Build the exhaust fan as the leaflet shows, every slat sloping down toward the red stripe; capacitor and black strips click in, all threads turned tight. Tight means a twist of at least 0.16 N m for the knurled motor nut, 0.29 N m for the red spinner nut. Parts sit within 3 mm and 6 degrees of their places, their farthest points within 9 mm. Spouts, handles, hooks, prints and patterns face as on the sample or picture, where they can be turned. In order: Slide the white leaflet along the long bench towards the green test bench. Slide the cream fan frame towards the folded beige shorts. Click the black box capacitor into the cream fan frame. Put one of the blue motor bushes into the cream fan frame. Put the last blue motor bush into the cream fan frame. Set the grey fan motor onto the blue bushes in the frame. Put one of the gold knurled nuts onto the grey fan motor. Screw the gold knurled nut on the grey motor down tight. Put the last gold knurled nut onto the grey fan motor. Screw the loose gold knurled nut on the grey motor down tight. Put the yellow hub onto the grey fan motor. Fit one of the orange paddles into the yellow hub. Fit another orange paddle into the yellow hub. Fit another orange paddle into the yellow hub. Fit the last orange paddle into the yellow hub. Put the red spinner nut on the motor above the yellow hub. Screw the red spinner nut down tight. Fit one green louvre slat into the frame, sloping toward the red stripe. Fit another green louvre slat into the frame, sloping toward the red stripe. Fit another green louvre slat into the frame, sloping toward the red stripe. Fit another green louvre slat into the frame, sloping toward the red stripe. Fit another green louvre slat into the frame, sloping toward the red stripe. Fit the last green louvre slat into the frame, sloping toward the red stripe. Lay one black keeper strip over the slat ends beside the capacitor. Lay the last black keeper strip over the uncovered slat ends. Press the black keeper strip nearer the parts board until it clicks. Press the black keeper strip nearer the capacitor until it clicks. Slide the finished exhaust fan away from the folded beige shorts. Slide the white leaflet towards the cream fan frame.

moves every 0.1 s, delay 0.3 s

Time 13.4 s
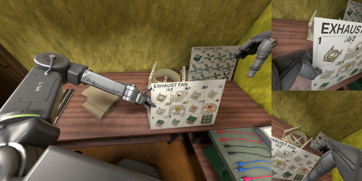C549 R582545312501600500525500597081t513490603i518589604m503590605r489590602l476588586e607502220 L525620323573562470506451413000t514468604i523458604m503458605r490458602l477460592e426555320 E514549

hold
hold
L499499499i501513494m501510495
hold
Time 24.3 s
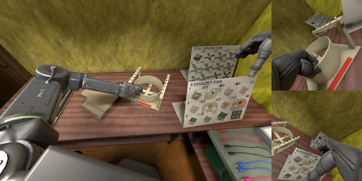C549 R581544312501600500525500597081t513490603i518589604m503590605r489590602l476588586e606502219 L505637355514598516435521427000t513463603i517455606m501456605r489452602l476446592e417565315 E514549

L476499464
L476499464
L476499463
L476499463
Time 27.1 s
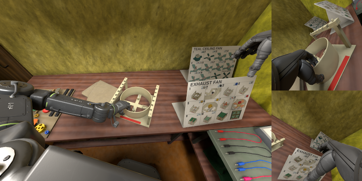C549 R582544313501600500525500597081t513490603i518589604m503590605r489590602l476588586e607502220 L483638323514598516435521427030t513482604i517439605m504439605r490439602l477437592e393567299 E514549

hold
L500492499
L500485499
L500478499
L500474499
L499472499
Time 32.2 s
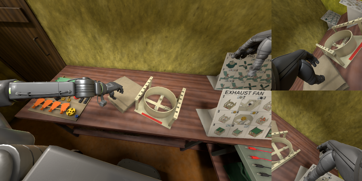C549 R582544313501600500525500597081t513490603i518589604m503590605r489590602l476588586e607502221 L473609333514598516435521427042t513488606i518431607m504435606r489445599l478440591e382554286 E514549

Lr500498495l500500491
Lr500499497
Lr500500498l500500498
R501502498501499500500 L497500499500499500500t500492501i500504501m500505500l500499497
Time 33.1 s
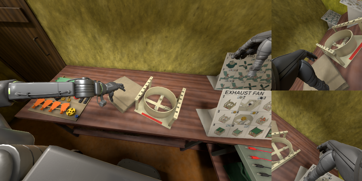C549 R582545312501600500523499597081t513490603i518589604m503590605r489590602l476588586e608503220 L473609333514598515436521426074t513503604i520416606m505416605r492466555l482467550e382554285 E514549

R521561489511468507500 L431513511495475499500t500494500i500511500m500512500
R521563490511468507500 L427514512495474498500t500496500i500506500m500505500
R520560491511470508500 L426514512495473498500t500497500i500506500m500504500
R517553492509473507500 L425515512496473497500t500492499i499504499m500503499e494507464
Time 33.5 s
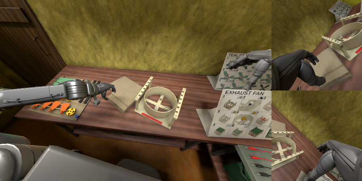C549 R587558311496600508500492600081t513490603i518589604m503590605r489590602l476588586e619520215 L459612336512598515450519415043t513487605i520431606m505432605r492466555l482467550e377557275 E514549

R514543493507478506500 L425515512496472497500t500500499i500502500m500501500e495506469
R511531495505483504500 L424515512496472497500t500501500m500501500e497506475
R507521496503489503500 L425514512496472497500e498504481
R504511498 L425514512497473497500e499503486
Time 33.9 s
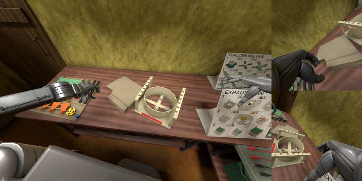C549 R593577308483597516468479592081t513490603i518589604m503590605r489590602l476588586e626552209 L435617340511599512478515404029t513481604i520440605m505439605r492466555l482467550e373558261 E514549

L425514512497473496500e499502490
L425514512498473496500e500502496
L425514512498472496500e500501501
L425514512499472496500e501502508
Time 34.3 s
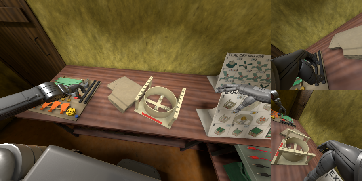C549 R595586307476595517455473585081t513490603i518589604m503590605r489590602l476588586e626559208 L411622345512599511509510401029t512482604i520440606m505440605r492466555l482467550e372560253 E514549

L426514512499472496500
L426514512499473495500
L427513512500473495500
L428513512500474496500
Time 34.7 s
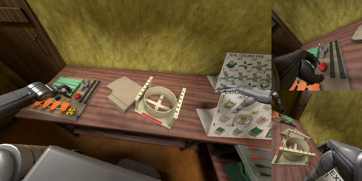C549 R596586307476595517454473585081t513490603i518589604m503590605r489590602l476588586e626559208 L387627349513598512539506408029t512482604i520440606m505440605r492466555l482467550e372560253 E514549

L434512511500475497500
L443512510501479497500
L456513509501483498500
L473513507501489499500
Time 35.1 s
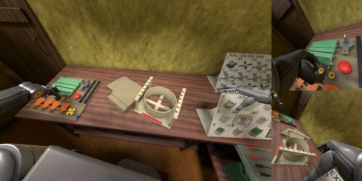C549 R596586307476595517454473585081t513490603i518589604m503590605r489590602l476588586e626559208 L363632353515598515564502424029t512482604i520440606m505440605r492466555l482467550e373560259 E514549

L487512505
L496508503
hold
hold
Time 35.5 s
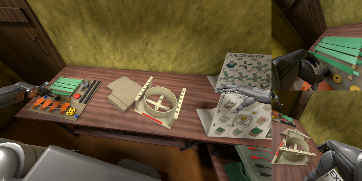C549 R596586307476595517454473585081t513490603i518589604m503590605r489590602l476588586e627559208 L347636356515597519579500438029t512482604i520440606m505440605r492466555l482467550e375559268 E514549

hold
hold
hold
hold
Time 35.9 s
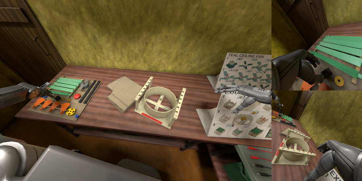C549 R595586307476595517454473585081t513490603i518589604m503590605r489590602l476588586e626559208 L346639357515597519580500440029t512482604i520440606m505440605r492466555l482467550e376559271 E514549

hold
hold
R501499497 L501499499
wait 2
L501499499
hold
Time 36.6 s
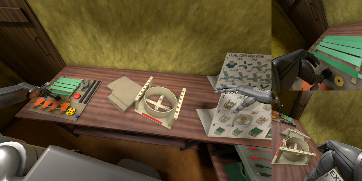C549 R596586307476596517454473585081t513490603i518589604m503590605r489590602l476588586e626559208 L346639357514597519580500440029t512482604i520440606m505440605r492466555l482467550e376559271 E514549

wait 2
L502506501
L503513503500499500500
L505519505
L505521505
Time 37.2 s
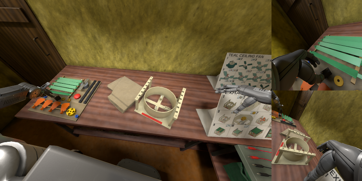C549 R596586307476595517454473585081t513490603i518589604m503590605r489590602l476588586e626560207 L346639357514597519580500440029t512482604i520440606m505440605r492466555l482467550e376559271 E514549

L504519505
L503516503t500497500i500504500m500502500e507508513
L502510501t500495500i500506500m500505500e504507507
Lt500495500i500507500
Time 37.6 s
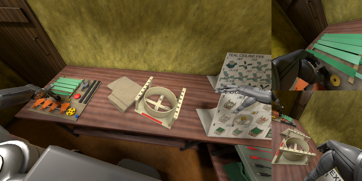C549 R596586307476595517454473585081t513490603i518589604m503590605r489590602l476588586e626560208 L347644358514597519580500441029t512482604i520440606m505440605r492466555l482467550e378560276 E514549

Lt500496500i500507499m500505500
Lt500496500i500507499m500505500
Lt500496500i500506500m500505500
Lt500496500m501505500
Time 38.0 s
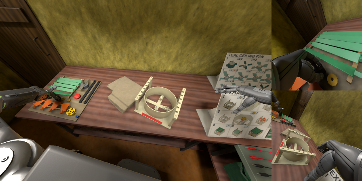C549 R596586307476595517454473585081t513490603i518589604m503590605r489590602l476588586e626560207 L348649359514597519580500441019t513477604i520446606m505445605r492466555l482467550e379562279 E514549

Lt500501500i500499500m501503500
Lt502484495i498508497m500506497r500500499l500500499
Lt504468485i497515493m499513492r500500497l500500498
Lt506459475i496521489m498518488l501500498
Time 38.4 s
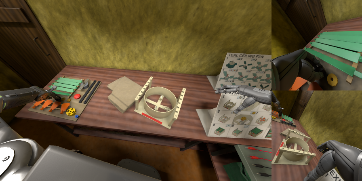C549 R596587307476595517454473585081t513490603i518589604m503590605r489590602l476588586e626560207 L348648359514597519580500441012t512475605i520451606m505450606r492466555l482467550e379562279 E514549

L500496499t506461476m498518489r500500498l501500498
L500489499i495521489m498519489r500500498l501499498
L500481499t506462477i496522489m498519489r500500498
L501474499501502500500r500500498l500500498
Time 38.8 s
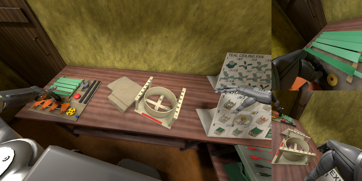C549 R596586307476596517454473585081t513490603i518589604m503590605r489590602l476588586e626560207 L348649359514597519580500441008t512472604i520452605m506451605r492466553l482467548e379562279 E514549

L509470498501504500500
L525469496501507500500r500500498l500500498
L544470495501510500500
L560474493501512500500
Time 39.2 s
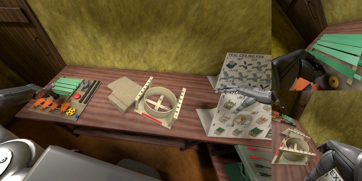C549 R596586307476596517454473585081t513490603i518589604m503590605r489590602l476588586e626560207 L348643359514597520580500440008t512472604i520452605m505451605r492466550l482467546e378560276 E514549

L571478492502513500500r500499499l500499499
L576481491502513500500e496499481
L578483491502513500500e498502487
L578484491501513500500
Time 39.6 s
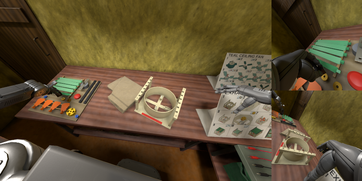C549 R596586307476596517454473585081t513490603i518589604m503590605r489590602l476588586e626560208 L362634358516597519573501432008t512472604i521452605m505451605r492466549l482466544e375558267 E514549

L578485491501513500500t508462477r500499499l500499499
L579485491501513500500
L579485491501513499500
L579485491501513499500
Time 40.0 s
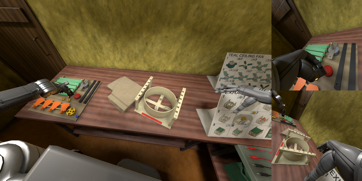C549 R596586307476596517454473585081t513490603i518589604m503590605r489590602l476588586e626560208 L387628355518597518563503422008t511472604i521452605m505450605r492465548l482465544e373557262 E514549

L578485491501513499500
L578485491502513499500
L578485491502513499500
L578485491502513499500
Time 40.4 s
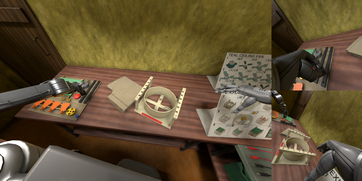C549 R596586307476596517454473585081t513490603i518589604m503590605r489590602l476588586e626560208 L412623353520596517551504414008t511472604i521452605m505451605r492465547l482465543e374557265 E514549

L577485491501513500500e519498546
L577484491501513500500e525496549
L577484492501513500500e530494552
L577484491501513499500e535494552
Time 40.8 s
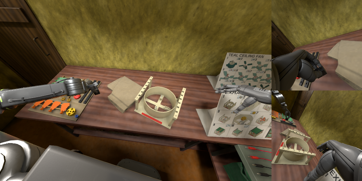C549 R596586307476596517454473585081t513490603i518589604m503590605r489590602l476588586e626560208 L437618350523596516538506408008t511472604i521452605m505451605r492465547l482465543e377557275 E514549

L577485491501513499500e540494552
L576484491502512499500e545493550
L576484491502512499500
L576484491502512499500
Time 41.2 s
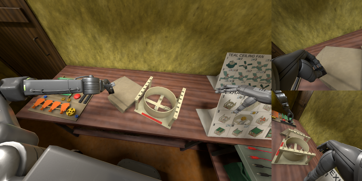C549 R596586307476596517454473585081t513490603i518589604m503590605r489590602l476588586e626560207 L460614348524596514527507404008t511472604i521452605m505451605r492465547l482465543e386556292 E514549

L577484491501513499500e559488541
L577484491501513499500t509462477i495523488r499499499e567473537
L577484491501513499500e568469531
L576484491502513499500e568474524
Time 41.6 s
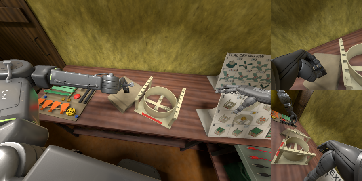C549 R596586307476596517454473585081t513490603i518589604m503590605r489590602l476588586e626560207 L488609345527596512512509401008t511472604i521452605m505451605r492465547l482465543e402554308 E514549

L576484491502513499500e564485519
L575484492502513498500e564490513
L576486492501513498500
L576492492501514498500
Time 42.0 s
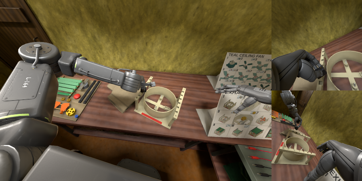C549 R595586307476595517454473585081t513490603i518589604m503590605r489590602l476588586e626560207 L513603342529595509497510401008t513472604i519451606m505452604r491464547l482465543e423546319 E514549

L572505492502515498500m499517490
L563525493502517498500
L548546495502517497500
L529562497502516497500
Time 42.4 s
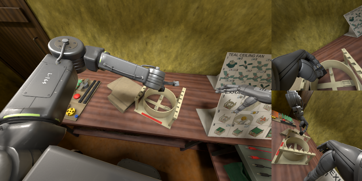C549 R595586307476595517454473585081t513490603i518589604m503590605r489590602l476588586e626560207 L538600340531595506483511402008t514472604i519451606m505452604r491464547l482465543e444543323 E514549

L513571499501514497500e511550498
L503575499501513498500t505461477e503550496
L499570499501511498500e501544495
L497562499501509499500
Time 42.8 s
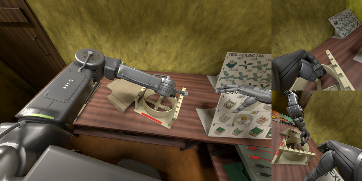C549 R595586307476595517455473585081t513490603i518589604m503590605r489590602l476588586e625560207 L554614338533594501465514407008t515472604i519451606m505452604r491464547l482465543e457553323 E514549

L497549500501507499500
L496536500
L497523500
hold
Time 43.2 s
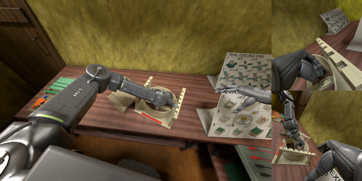C549 R595586307476595517454473585081t513490603i518589604m503590605r489590602l476588586e625560207 L555636338535594498454515412008t514472604i519451606m505452604r491464547l482465543e459568322 E514549

L498505499t504461477m499516491
hold
hold
hold
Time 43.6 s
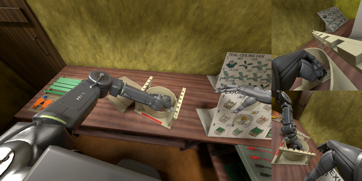C549 R595586307476595517454473585081t513490603i518589604m503590605r489590602l476588586e626560207 L555644338535594497452515414008t514472604i519451606m505452604r491464547l482465543e459575320 E514549

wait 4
L498499499
hold
hold
L498499500
hold
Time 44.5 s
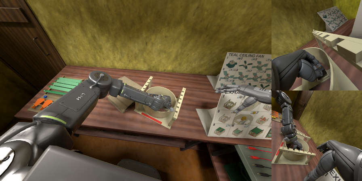C549 R595586307476595517454473585081t513490603i518589604m503590605r489590602l476588586e625560207 L554644338535594497452515413008t513472604i519451606m504452605r491464547l482465543e459575320 E514549

hold
L499499499503503499500
L499499498506506498500t504462477
L499501497506506498500
L499502498
L499502499
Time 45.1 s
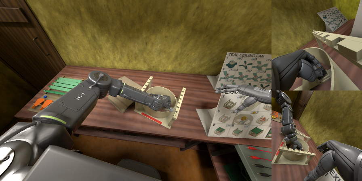C549 R595586307476595517454473585081t513490603i518589604m503590605r489590602l476588586e625560207 L554644338535594498451517414008t513472604i519451606m504452605r491464547l482465543e458575320 E514549

L498501500
L497501500
hold
L497502500500500501500
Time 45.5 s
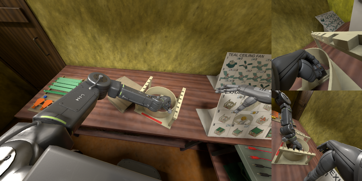C549 R595586307476595517454473585081t513490603i518589604m503590605r489590602l476588586e626560207 L554645338537593501448521418008t510472604i519451606m504451605r491464547l482465543e457577320 E514549

L498502499499500502500
L500502500497500504500e510489501
L502502501495500507500
L503502502493500509500t508463478i496523488m500519489
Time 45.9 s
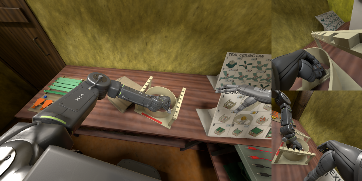C549 R595586307476595517454473585081t513490603i518589604m503590605r489590602l476588586e626560207 L554645338536593501448521418008t510472604i519452606m504450605r491464547l482465543e457577320 E514549

L504502502493500510500
L503502501495501508500
L502503500496501506500e512495499
hold
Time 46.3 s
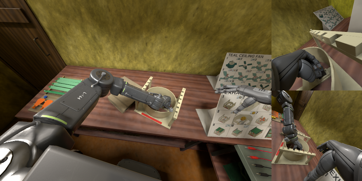C549 R595587307476595517454473585081t513490603i518589604m503590605r489590602l476588586e626560208 L554646339529596496446513417008t510472604i520452605m505450605r491464547l482465543e461573320 E514549

hold
Lt509463478m498520489
hold
hold
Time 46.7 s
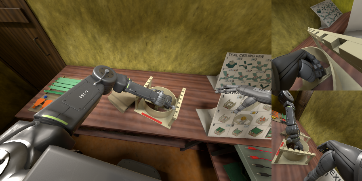C549 R595586307476595517454473585081t513490603i518589604m503590605r489590602l476588586e626560208 L555645339523597491445506417008t509472604i520452605m506450605r491464547l482465543e465569321 E514549

L499504499
L499507499t510462477i495522488m498520488
L499510499
L500512499
L500513499
L500514499t508462476i495521489m498519489
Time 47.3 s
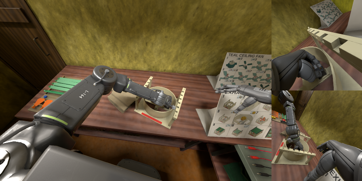C549 R595586307476595517454473585081t513490603i518589604m503590605r489590602l476588586e626560208 L555645339523597491445506417008t510472604i520452605m506450605r491464547l482465543e465569321 E514549

hold
hold
hold
L499514499
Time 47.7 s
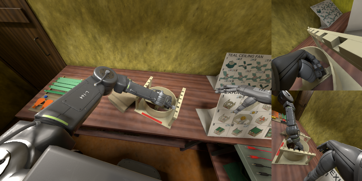C548 R596586307476595518454473585081t513490603i518589604m503590605r489590602l476588586e626560209 L556646340523597492445506417008t510472603i520453605m506450604r491464547l482465543e466570321 E514549

hold
L499515499
hold
hold
L500515499
L500516499
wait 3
L500499500
L500498499
L500498499
hold
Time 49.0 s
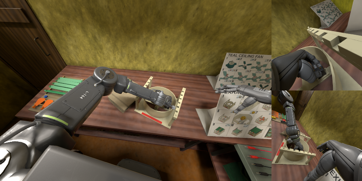C548 R596586307476595518454473585081t513490603i518589604m503590605r489590602l476588586e626560209 L556646340523597492445506417008t510472603i520453605m506450604r491464547l482465543e466570321 E514549

hold
hold
hold
hold
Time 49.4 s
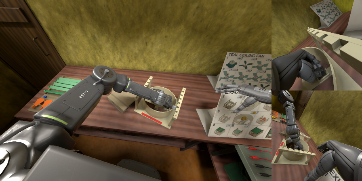C549 R595586307476595517454473585081t513490603i518589604m503590605r489590602l476588586e625560207 L555645339522597491445505417008t509472603i520453605m506450605r491464547l482465543e465569320 E514549

hold
L498499497502486497500
L496498496503474494500e501520495
L495496494506474489500e496523495
L495494495508483486500e491521496
